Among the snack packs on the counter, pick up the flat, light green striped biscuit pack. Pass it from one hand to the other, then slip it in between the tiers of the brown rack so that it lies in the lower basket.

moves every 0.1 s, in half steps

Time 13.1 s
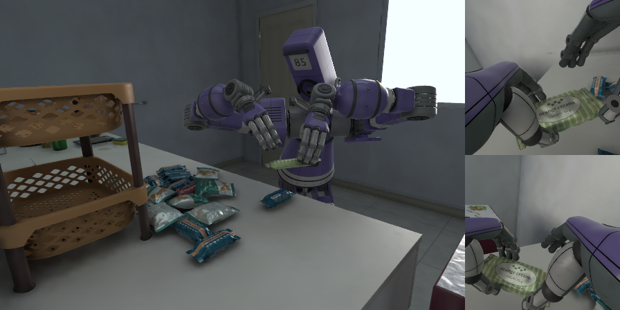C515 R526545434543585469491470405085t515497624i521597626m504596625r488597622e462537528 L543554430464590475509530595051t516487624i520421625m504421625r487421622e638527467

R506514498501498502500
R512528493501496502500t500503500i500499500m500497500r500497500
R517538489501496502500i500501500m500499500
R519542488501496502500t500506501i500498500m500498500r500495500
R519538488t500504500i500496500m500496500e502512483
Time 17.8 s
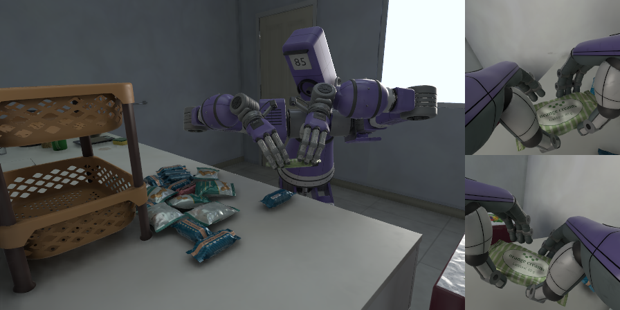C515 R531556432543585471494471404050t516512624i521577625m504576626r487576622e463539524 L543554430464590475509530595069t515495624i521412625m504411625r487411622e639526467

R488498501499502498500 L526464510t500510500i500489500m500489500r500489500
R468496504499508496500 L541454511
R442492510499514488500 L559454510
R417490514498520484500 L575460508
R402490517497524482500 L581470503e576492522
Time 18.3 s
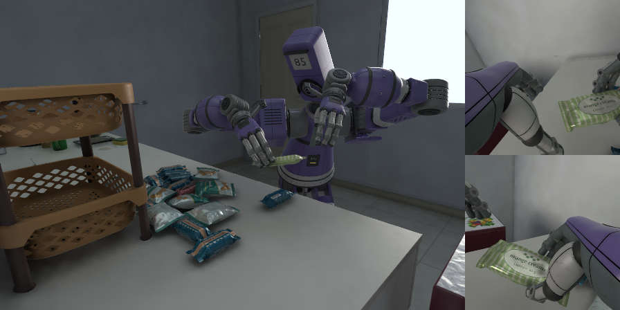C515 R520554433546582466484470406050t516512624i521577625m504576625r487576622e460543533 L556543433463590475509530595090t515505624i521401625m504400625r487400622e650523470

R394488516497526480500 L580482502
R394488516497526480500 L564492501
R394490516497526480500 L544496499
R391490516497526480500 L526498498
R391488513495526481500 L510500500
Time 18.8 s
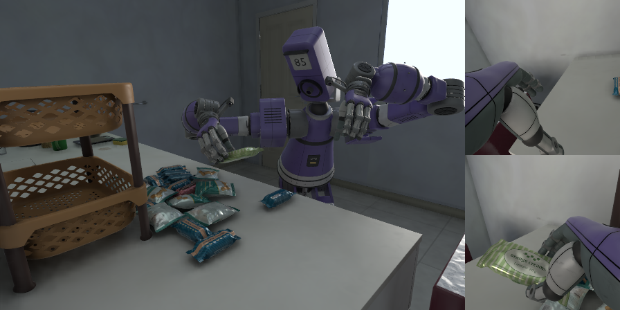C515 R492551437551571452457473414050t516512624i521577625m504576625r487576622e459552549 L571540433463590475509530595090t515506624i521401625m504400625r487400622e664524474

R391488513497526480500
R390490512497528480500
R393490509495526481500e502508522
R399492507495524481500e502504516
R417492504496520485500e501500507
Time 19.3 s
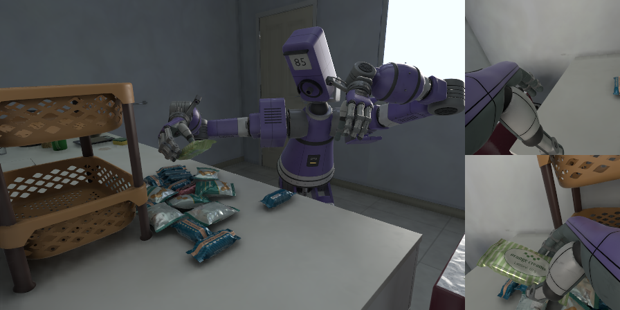C515 R464548439551560438434481428050t516512624i521577625m504576625r487576622e459556555 L571540433464590475509530595090t515506624i521401625m504400625r487400622e664524475

R438494502497516490500
R466498501499510493500
R486498501
R497500500500502500500
hold
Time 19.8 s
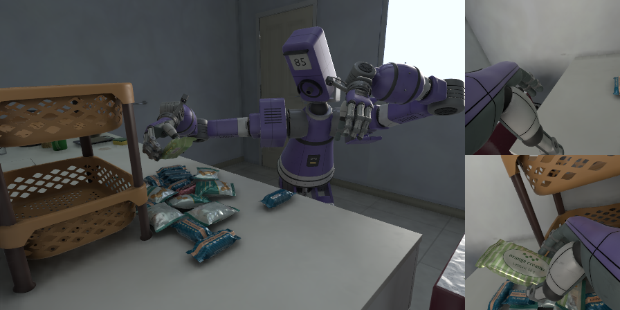C515 R455547439549556433427484433050t516512624i521577625m504576625r487576622e459556556 L571540433464590475509530595090t515506624i521401625m504400625r487400622e664524475

hold
hold
hold
hold
hold
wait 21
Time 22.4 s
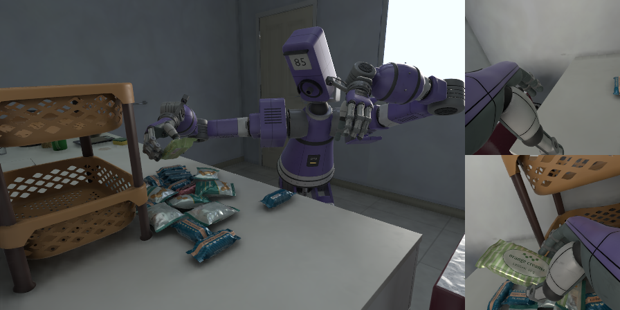C515 R455547439548556433427484433050t516512624i521577625m504576625r487576622e459556556 L571540433464590475509530595090t515506624i521401625m504400625r487400622e664524475

hold
hold
hold
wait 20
R480498500498502497500
R457496500495506494500
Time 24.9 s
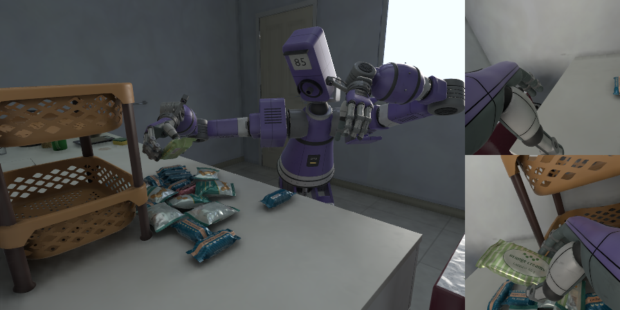C515 R454547439549556433427484434050t516512624i521577625m504576625r487576622e459556556 L571540433464590475509530595090t515506624i521401625m504400625r487400622e664524474

R430494498495512491500
R412494494494514489500
R405496488493516488500
R404498481496516488500
R407498468497518490500
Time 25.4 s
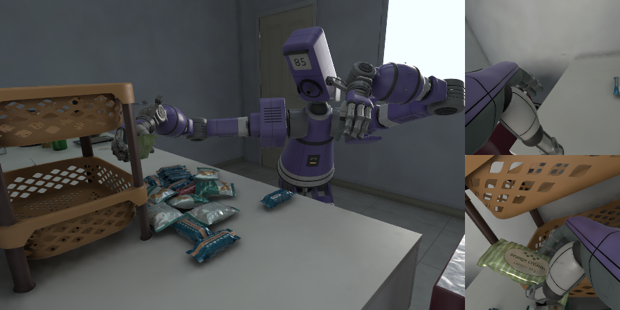C515 R431545436545548425418489444050t516512624i521577625m504576625r487576622e459553550 L571540433464590475509530595090t515506624i521401625m504400625r487400622e664524475

R409502461499518493500
R415512455506518501500
R422522454513518507500
R441534462521516514500
R463542475529514518500
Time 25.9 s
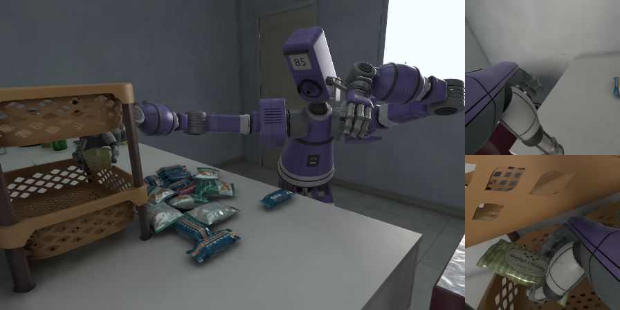C515 R410550426533554423411491455050t516512624i521577625m504576625r487576622e460543532 L571540433464590475509530595090t515506624i521401625m504400625r487400622e664524475

R481544485533512520500
R491542489534510521500
R495542491536508520500e511494471
R497542492535506519500
R497546492536504517500
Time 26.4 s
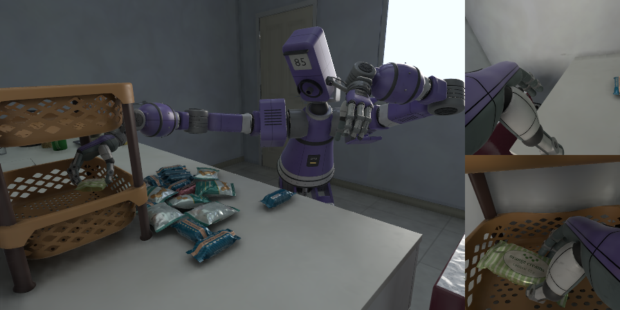C515 R406562424516580442409488459050t516512624i521577625m504576625r487576622e463540523 L571540433464590475509530595090t515506624i521401625m504400625r487400622e664524474

R497544492535502516500
R499542493533502513500
R498538494529502511500
R496530495522500508500
R498522497516500508500
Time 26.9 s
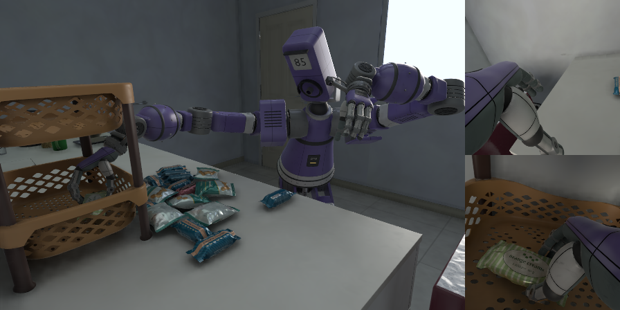C515 R405573423505594465410489458050t516512624i521577625m504576625r487576622e468539512 L571540433464590475509530595090t515506624i521401625m504400625r487400622e664524474

R499518496514500505500
R499514496511500504500
R500510497507500502500
hold
hold
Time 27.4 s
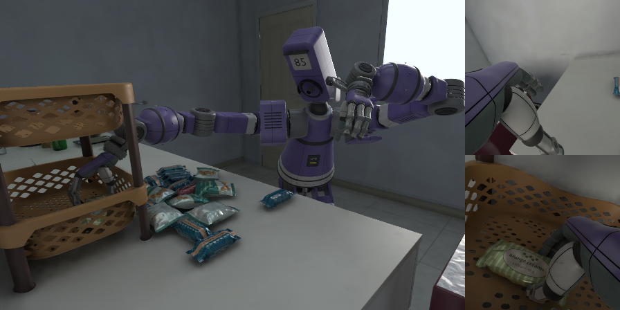C515 R405577423502596473410490457050t516512624i521577625m504576625r487576622e470539507 L571540433464590475509530595090t515506624i521401625m504400625r487400622e664524474

hold
hold
hold
hold
Rt499505500i500498500m500500499r501501500
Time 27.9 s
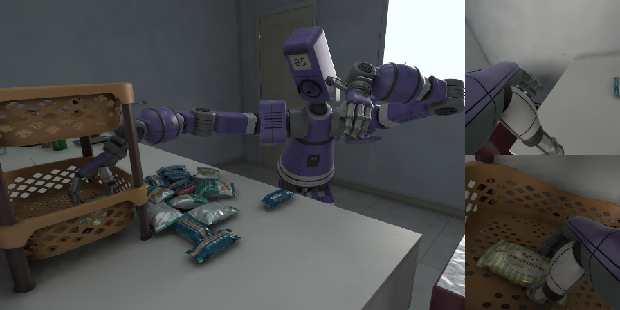C515 R405577423502596473410490457050t516512624i521577625m504576625r487576622e470539507 L571540433464590475509530595090t515506624i521401625m504400625r487400622e664524474

Rt499499500i500505500m500507500r500507500
Rt499494500i500510500m500512500r500512500
Rt500493500i500510500m500511500r500511499
Rm500506500
hold
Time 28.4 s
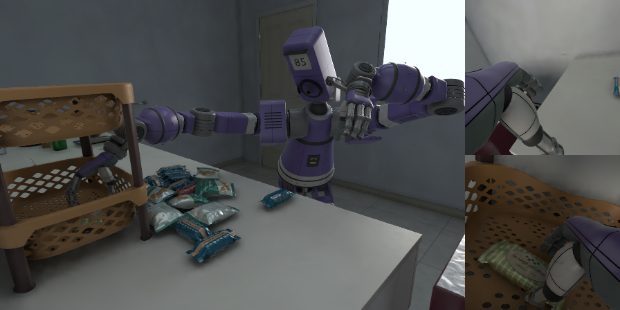C515 R405577423502596473410490457068t515505624i521588626m504588625r487588622e470539507 L571540433464590475509530595090t515506624i521401625m504400625r487400622e664524474

Rr500501500
Rt500498500i500502500m500502500r500502500
R498492501494500499500t500496500i500505500m500505500r500505500
R498482501488500497500t500496500
R499472506479500493500
R503462508471500489500
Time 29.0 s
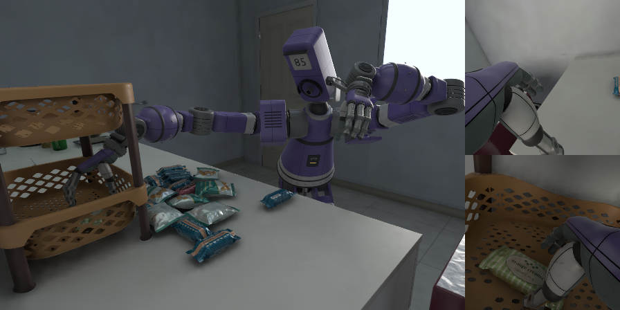C515 R405573423504594465410488458080t515500624i521594626m504594625r487594621e468539511 L571540433464590475509530595090t515506624i521401625m504400625r487400622e664524474

R505456509466498486500
R505456509466498486500
R503458508468498484500
R502458506467496483500
R502460506467494483500
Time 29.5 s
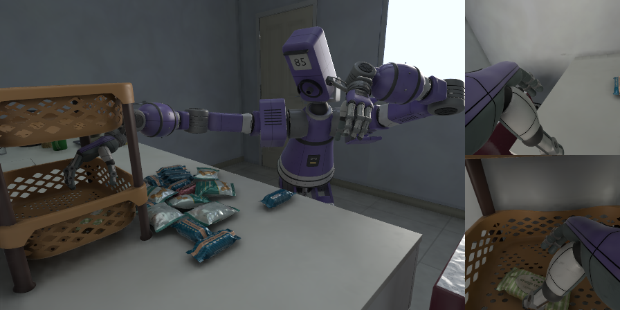C515 R406561424517578439409488460080t515499624i521594626m504594625r487594621e463540524 L571540433464590475509530595090t515506624i521401625m504400625r487400622e664524474

R503462508468494482500
R509460508468494482500
R513460510468492482500
R529460521471488482500
R546462530475486484500
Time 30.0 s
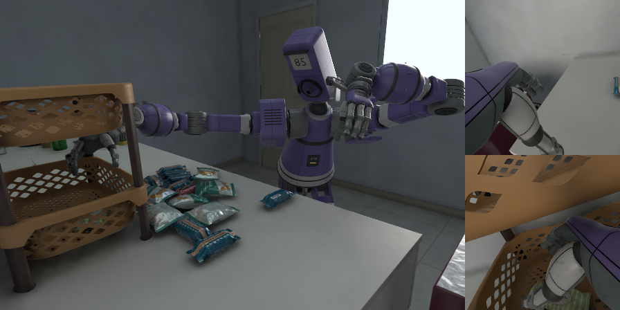C515 R411550426533554422411491456080t515499624i521594626m504594625r487594621e460544533 L571540433464590475509530595090t515506624i521401625m504400625r487400622e664524474

R565472538483484491500
R579486543490484497500
R590496541498484504500
R594500536502482509500
R596502529505482509500
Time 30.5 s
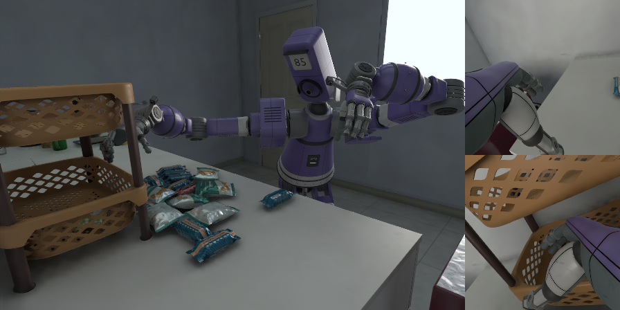C515 R431545436544547424417488445080t515499624i521594626m504594625r487594621e459554551 L571540433464590475509530595090t515506624i521401625m504400625r487400622e664524474

R598504525506484511500e503518540
R597506521506486511500
R592506517507486509500
R573504512506488508500
R552504508505492506500
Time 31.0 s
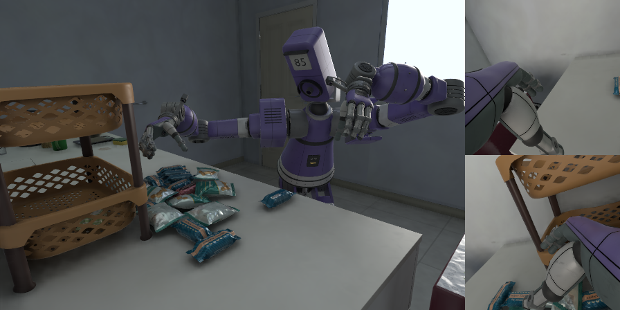C515 R455546442548555431426484435080t515499624i521594626m504594625r487594621e460558558 L571540433464590475509530595090t515506624i521401625m504400625r487400622e664524474

R529504505
hold
hold
hold
hold
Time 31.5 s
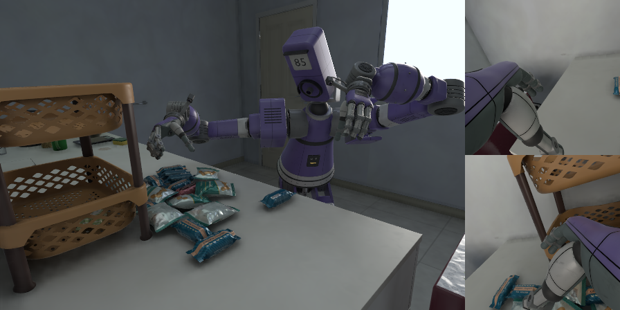C515 R459547443548556433427484434080t515499624i521595626m504594625r487594621e460558559 L571540433464590475509530595090t515506624i521401625m504400625r487400622e664524474

hold
hold
hold
hold
hold
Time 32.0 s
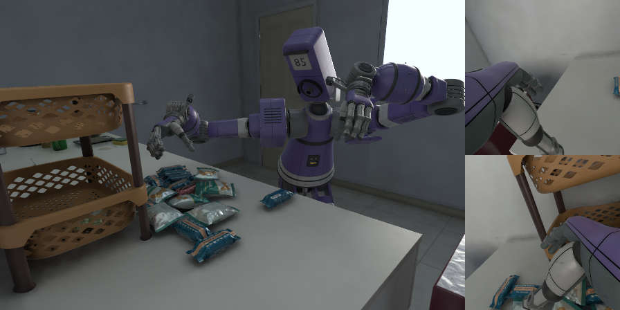C515 R459547443549556433427484434080t515499624i521595626m504594625r487594621e460558559 L571540433464590475509530595090t515506624i521401625m504400625r487400622e664524474

hold
hold
hold
hold
hold
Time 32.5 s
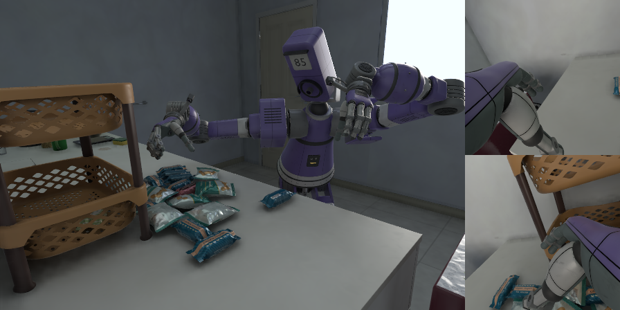C515 R459547443549556433427484434080t515499624i521595626m504594625r487594621e460558559 L571540433464590475509530595090t515506624i521401625m504400625r487400622e664524474

done
